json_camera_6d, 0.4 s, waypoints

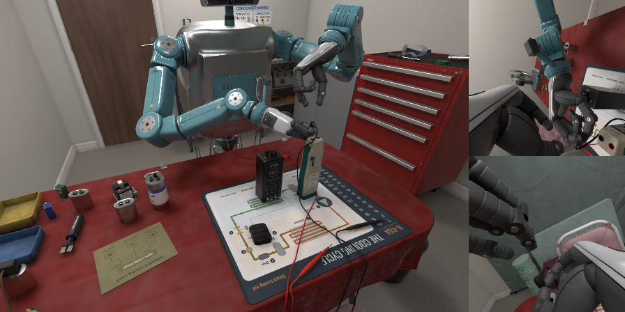R 210 -66 635, 95 23 22, 8 51 -86, 0, tips 18 36 106, 19 53 108, 6 45 63. L 196 -139 602, 11 99 -3, 99 -11 12, 10, tips 15 -29 125, 15 -64 125, 6 -43 74. Base. Camera 494, -3 -86 -51
{"right": {"position": [0.210, -0.066, 0.635], "rotation": [0.314, -0.831, -0.459, 0.079, 0.505, -0.859], "gripper": 0.000, "thumb": [0.018, 0.036, 0.106], "index": [0.019, 0.053, 0.108], "middle": [0.006, 0.045, 0.063]}, "left": {"position": [0.196, -0.139, 0.602], "rotation": [-0.121, 0.039, 0.992, 0.987, -0.105, 0.125], "gripper": 0.010, "thumb": [0.015, -0.029, 0.125], "index": [0.015, -0.064, 0.125], "middle": [0.006, -0.043, 0.074]}, "base": [0.000, 0.000, 0.000]}

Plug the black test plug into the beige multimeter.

{"right": {"position": [0.210, -0.066, 0.636], "rotation": [0.318, -0.830, -0.457, 0.078, 0.504, -0.860], "gripper": 0.000, "thumb": [0.018, 0.039, 0.105], "index": [0.020, 0.050, 0.106], "middle": [0.006, 0.044, 0.064]}, "left": {"position": [0.202, -0.105, 0.617], "rotation": [-0.205, 0.019, 0.978, 0.977, -0.047, 0.206], "gripper": 0.010, "thumb": [0.015, -0.029, 0.124], "index": [0.015, -0.065, 0.125], "middle": [0.006, -0.044, 0.074]}, "base": [0.000, 0.000, 0.000]}
